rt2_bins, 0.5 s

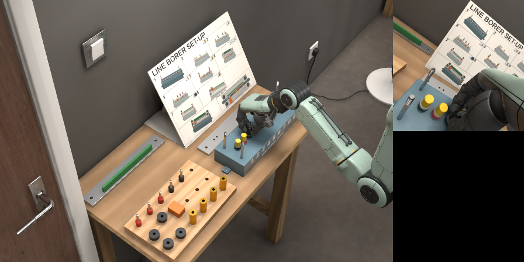R 524 -130 101, 4 -1 -100, 97 -25 4, 7, tips 20 43 148, 31 69 149, 9 69 150, -13 52 68. Base. Camera 71 1035 1426, 33 -59 -73, -87 -49 0

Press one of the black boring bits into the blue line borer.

0 128 128 127 128 128 128 226 127 115 131 130 135 130 129 137 130 128 128 128 128 128 128
